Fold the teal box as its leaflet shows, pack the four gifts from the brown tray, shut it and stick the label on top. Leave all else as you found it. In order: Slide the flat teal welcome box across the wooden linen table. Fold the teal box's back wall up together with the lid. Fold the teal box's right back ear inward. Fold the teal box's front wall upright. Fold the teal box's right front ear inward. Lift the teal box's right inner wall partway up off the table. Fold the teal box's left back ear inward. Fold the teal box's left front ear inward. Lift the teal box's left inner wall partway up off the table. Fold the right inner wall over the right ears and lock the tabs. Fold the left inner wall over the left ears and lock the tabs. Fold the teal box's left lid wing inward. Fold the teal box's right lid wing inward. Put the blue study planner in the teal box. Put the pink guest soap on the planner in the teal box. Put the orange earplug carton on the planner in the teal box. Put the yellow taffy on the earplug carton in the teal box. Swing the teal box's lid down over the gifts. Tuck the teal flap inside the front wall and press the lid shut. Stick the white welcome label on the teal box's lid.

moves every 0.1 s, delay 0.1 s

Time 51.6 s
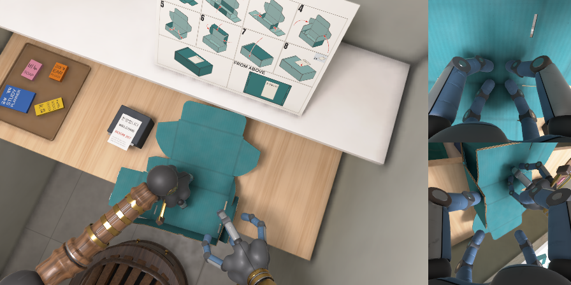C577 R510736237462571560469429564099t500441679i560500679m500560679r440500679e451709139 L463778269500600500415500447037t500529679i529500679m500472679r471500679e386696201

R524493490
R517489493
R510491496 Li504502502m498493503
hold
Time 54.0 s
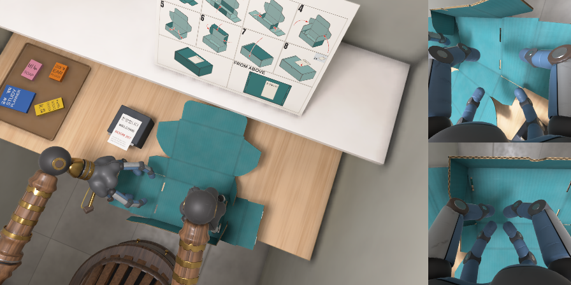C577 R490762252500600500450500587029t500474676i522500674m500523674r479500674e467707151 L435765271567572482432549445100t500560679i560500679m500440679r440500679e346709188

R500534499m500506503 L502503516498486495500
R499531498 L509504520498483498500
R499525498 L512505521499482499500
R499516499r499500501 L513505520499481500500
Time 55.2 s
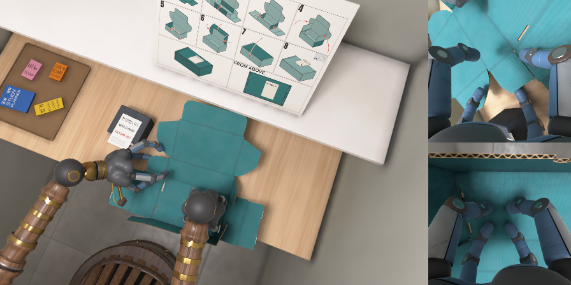C577 R490778252500600500450501587041t500469678i531500678m501530678r469500678e466707151 L447769289574564518476551417100t500560679i560500679m500440679r440500679e345709186

Rr497500502 L502486473503513500500
Rr497500502 L496484470503516498500
Ri503500502m499505503 L497484472502517495500r502501500
L499488480501514495500r503502500
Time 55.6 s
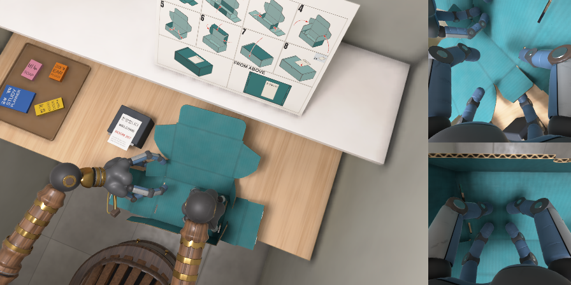C577 R490778252500600499450501587041t500469679i531500678m501530678r469500678e466707151 L448764279577564508463554425100t500560679i560500679m500440679r438499679e342709184

Rt500497501m498505503r496500502 L500495491500507497500
Rm498506503 L501499498r504502500
Rt500497501
Ri504501502m498507503
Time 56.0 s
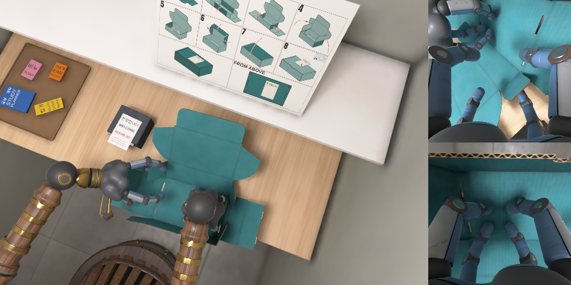C577 R490778252500600500450501587041t500469679i531500679m500530678r469500679e466707151 L448761273580560499457557430100t500560679i560500679m500440679r439500679e341709183

Rr495501502 Lr503501500
Rt500497502m498508503 L501499498500501499500
L504496493499506496500
Rt500496502m498509503 L508494488498512493500r503502500
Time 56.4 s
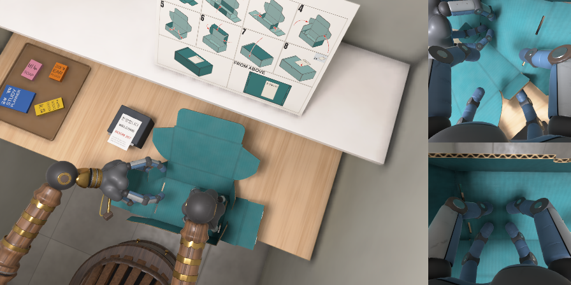C577 R490778252500600500450500587041t500469679i531500678m500530678r469500678e466708151 L448760272581559498456558431100t500560679i560500679m500440679r440500679e341709184

Rr494501502 L514495488498515490500
Ri505501502 L519497489498514489500
Ri505501503 L525505493498510489500
Rm498509504r494501503 L527511497498506490500r501499499e529494518
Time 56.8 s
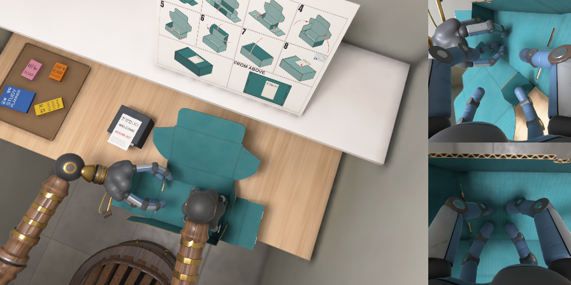C577 R490778252500600499450501587042t500469679i531500678m500531678r469500678e466707151 L455758267587546480452563439100t500560679i560500679m500440679r442502679e348709189

Rt500495502 L521512499498503494500e524495513
Ri506501503 L512507499
Rr494501503 L494497500501500502500r498499500
Rm498509504 L479487498503500505500
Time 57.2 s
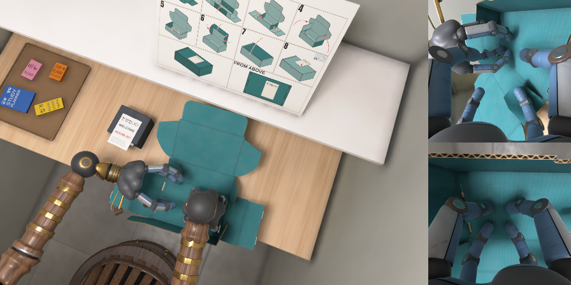C577 R490778252500600500450500587042t500469679i531500679m500531679r469500679e466708151 L462762267589539475455565439100t500560679i560500679m500440679r443501678e357707194

L465487495506502507500r497499501
Rt500494502i507501503m498510504r493501503 L456492493509504507500r497500501
L452496492511505506500
L453499491512506505500r499500500
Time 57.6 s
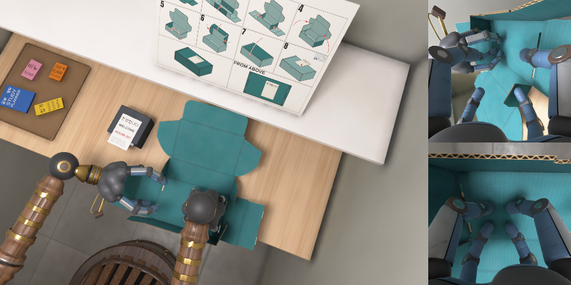C577 R490778252500600500450500587042t500469679i531500679m500531679r469500679e466708151 L449758265584549477447566446100t500560679i560500679m500440679r441500679e346709188

L463500489514505504500
L475501488516503503500
Ri508501503m498511504 L483501486517501503500
L486501486517501502500
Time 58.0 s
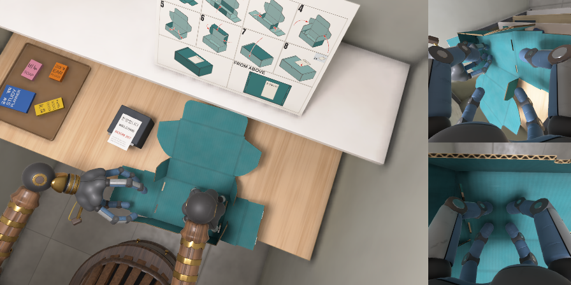C577 R490778252500600500450500587043t500468679i531500679m500531679r469500679e466708151 L431758260579560485439572467100t500560679i560500679m500440679r440500679e332710179

Rr492501503 L487501486518501501500
L488501485518501501500
L489502483517502501500
Ri509501503m498512504 L492503481517504501500
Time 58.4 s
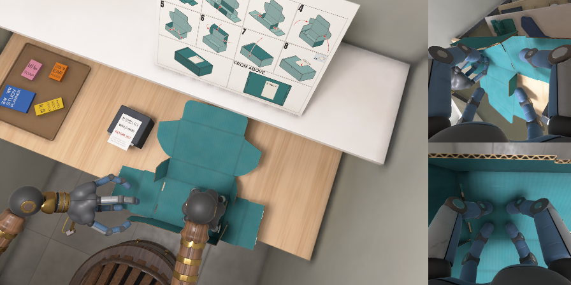C577 R490778252500600500450500587043t500468679i531500679m500531679r469500679e466708151 L425759254577564501436576489100t500560679i560500679m500440679r440500679e316707168

Rt500494503 L496506478517505502500e469490486
L499507474516507502500
L502508472515508501500
Rr491501503 L506509472514507501500
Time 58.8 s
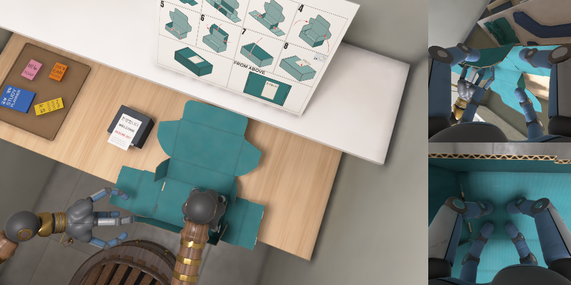C577 R490778252500600500450500587043t500469679i532500679m500532679r468500679e466707151 L424761245575565510434574514100t500560679i560500679m500440679r440500679e303703162

L517510474511505501500
Ri508500503 L527509476507502501500
Rr493501503 L528507482504501501500
Ri507500503 L521505487502500500500
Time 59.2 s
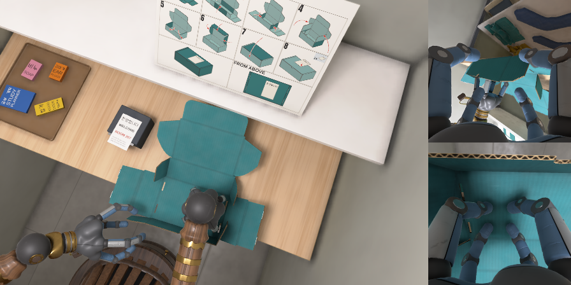C577 R490778252500600500450500587045t500468679i533500679m500533679r467500679e466707151 L432765234575564515434570528100t500560679i560500679m500440679r440500679e300701159

Rr494501503 L511503493501500500500
hold
Rm499509504
Rt500494502r495500503
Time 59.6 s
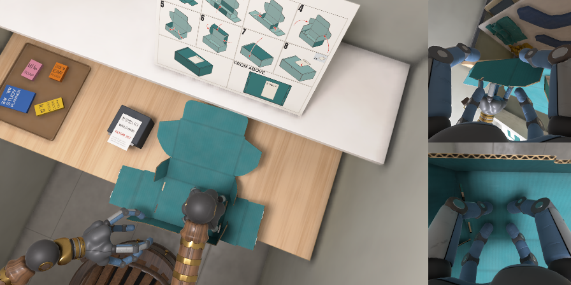C577 R490778252501600500450500587045t500468679i533500679m500533679r467500679e466707151 L436766232575564516434569530100t500560679i560500679m500440679r440500679e302702159

hold
Ri506500503
L501500500
Rr495501502 L502501501
Ri505500503
Rm498509504
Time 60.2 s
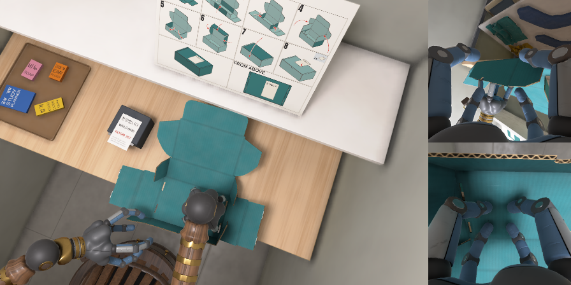C577 R490778252500600500450500587045t500467679i533500679m500533679r468500679e466708151 L436766232575564516434569530100t500560679i560500679m500440679r440500679e302702159

hold
hold
Rt500496502i505500503m498508503r496501502 L502498509500502500500
L504496519500506500500
Ri504500503 L508494528500511500500
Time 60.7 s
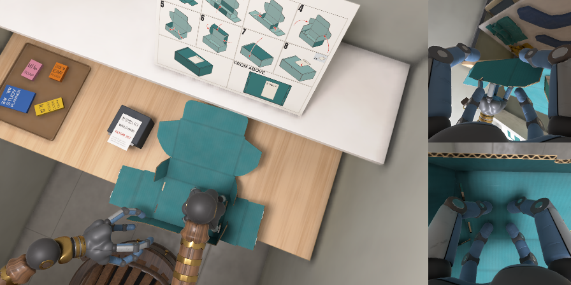C577 R490777252500600500450500587046t500467679i533500679m500532679r467500679e466707151 L436766233575564515435569530100t500560679i560500679m500440679r440500679e303703160

R499512498t500496501i504500502 L513493533500514500500
Rr497500501 L518493529500517501500
Rt500497501 L523493521500518501500
Rt500498501m499507503 L529493510500517500500
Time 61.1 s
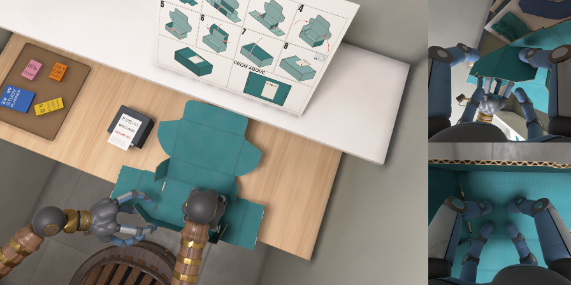C577 R490777252500600500450500587046t500467679i532500679m500532679r467500679e466707151 L441764245577564499442569543100t500560679i560500679m500440679r440500679e316707171

L534495500500516500500
Rr498501501 L536499488501511500500t500499500
Rt500499501 L533502479501505501500
L523504478500502501500
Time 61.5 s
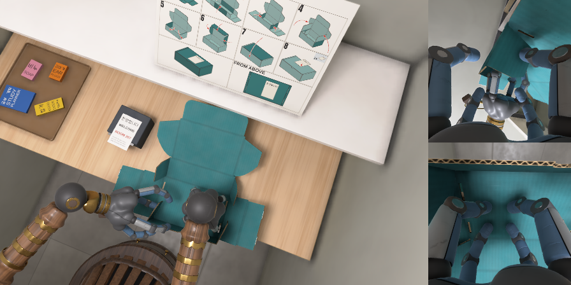C577 R490778252500600500450500587046t500467679i533500679m500532679r467500679e466707151 L455762246575564482453570554101t500561679i560500679m500440679r440500679e334710180

Ri503500502m499507502 L512503483t500498500
Rt500499501r499501501 L499500498
Rt500500501m499506502 L488496514500499499500
Rr499500501 L477496521500497499500
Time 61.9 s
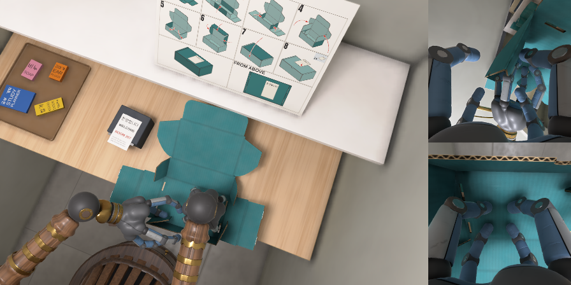C577 R490778252500600500450500587046t500468679i532501679m500533679r467501679e466707151 L461763240574565481454569555100t500559679i560500679m500440679r440500679e335710180

Rt500499500 L469498519500495500500
Rm499505502 L471498510500492501500
Rm499504502r500500501 L478498499499489501500t500501500
Rr500500501 L487497486498486501500
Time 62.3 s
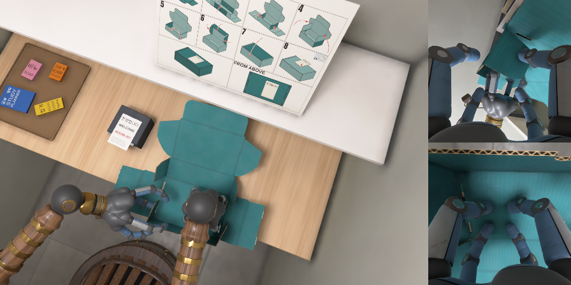C577 R490778252500600500450500587046t500467679i533500679m500533679r467500679e466707151 L449761247575565487450569552099t500559679i560500679m500440679r440500679e329709178

Rt500501500i502499501 L493495476497483502500
L498494472497483502500
L502493473498485501500
Rm499504503 L512492475499491500500
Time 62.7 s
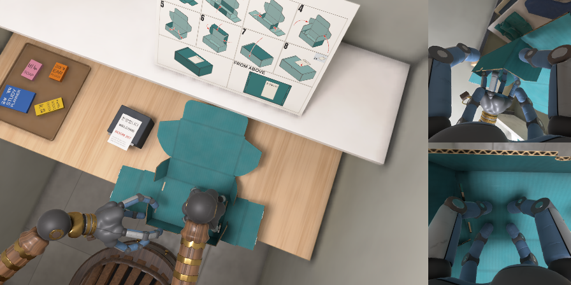C577 R490778252500600500450500587046t500467679i533500679m500533679r467500679e466707151 L445760241575566500438569538100t500560679i560500679m500440679r440500679e315707170

Rr501499501 L521492479
Ri501499502m499503503 L521493494
Rm499503502 L516495509500500500500
Rt500501500 L510496515
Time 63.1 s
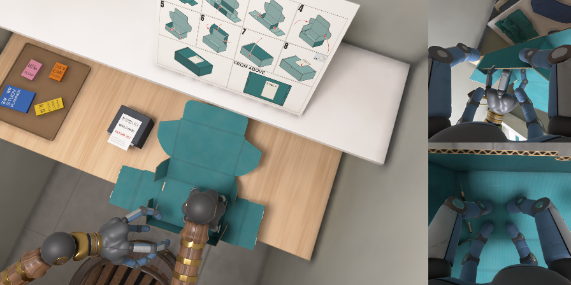C577 R490778252500600501450500587045t500468679i533500679m500532679r468500679e466708151 L452756232574567508434569530100t500560679i560500679m500440679r440500679e314707168

Rr501500500 L505498513
Rt500501500i500499501 L497501501
Rt500501500 L488504490500500500500e484497497
L480505491498499500500
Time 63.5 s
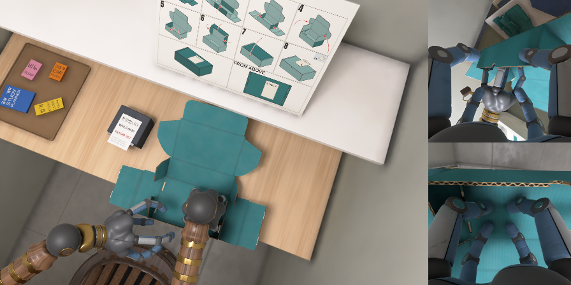C577 R490777252500600500450500587044t500468679i533500679m500532679r468500679e466707151 L454755236574567508434569529100t500560679i560500679m500440679r440500679e318708170

L475505501495497500500
Rt500501500 L466506514492494499500
Ri499500501 L459507522490492499500
Rm499503501r502501500 L459507524489490500500
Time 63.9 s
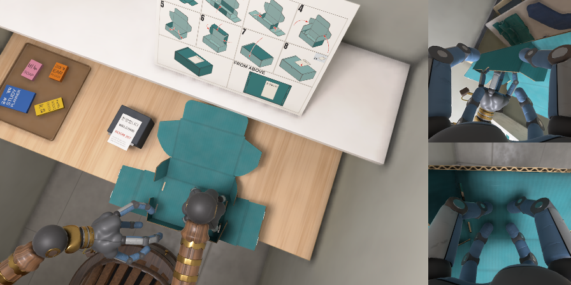C577 R490778252500600500450500587044t500468679i533500679m500532679r468500679e466708151 L442758237574567507433571521100t500560679i560500679m500440679r440500679e310706167

L464506522490489500500
L479504513494493500500
L494501504
L501500500
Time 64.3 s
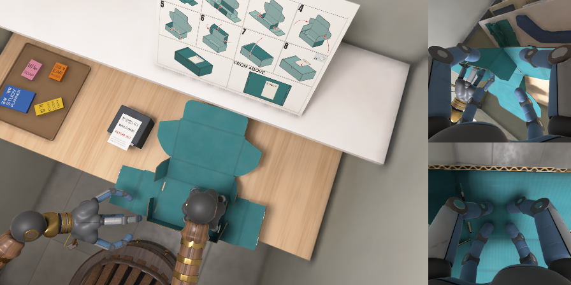C577 R490778252500600500450500587044t500469679i532500679m500532679r468500679e466708151 L427760245574567507432574502100t500560679i560500679m500440679r440500679e306704163

Ri499499500
hold
Rr502500499
L495501504498496500500
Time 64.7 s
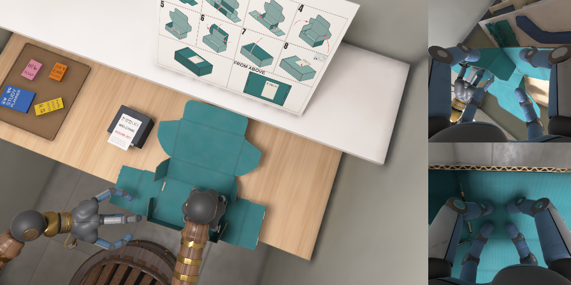C577 R490778252500600500450500587044t500469679i533500679m500532679r468500679e466708151 L427760245573567507432574502100t500560679i560500679m500440679r440500679e306704163

Rt500499500i498499500m500502501 L485503511495489501500
Rr500501500 L478506515493485502500
Rr499500500 L476508516493484502500
Ri498500501m500502502r499500501 L480514514494486501500
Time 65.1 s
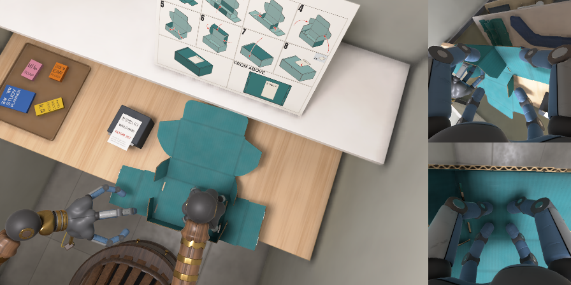C577 R490778252500600500450500587044t500469678i532500679m499532678r469500678e466707151 L422762249571569513432572488100t500560679i560500679m500440679r440500679e306704161

L485526510496490501500
Rr498500501 L493531508498495500500
Rm501502502 L500527508500498500500
Rt500499501 L506517512
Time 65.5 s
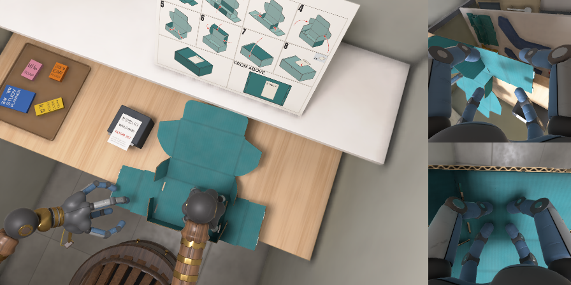C577 R490778252500600500450500587044t500469678i532500679m499532679r469500678e466708151 L414771255568570519435571473100t500560679i560500679m500440679r440500679e307704159

L512506519
Rm502502502 L514491519
L508477510500498500500
Rr498501501 L505463503500496500500
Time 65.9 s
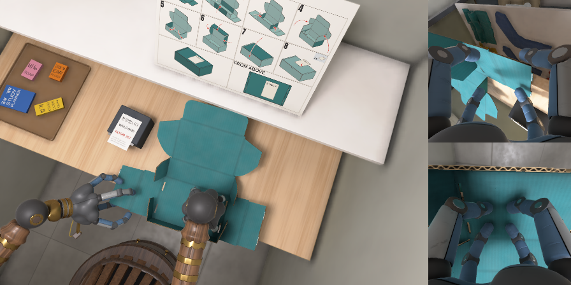C577 R490778252499600500450500587044t500469679i532499679m499532679r469500678e466708151 L418775261568570519435571473100t500560679i560500679m500440679r440500679e313706164

L507454499501496499500e495498497
Ri499501501m503502502 L514450497501496499500e497499499
Rt500498501 L522452495501495498500
Rr497501501 L530456493501495498500
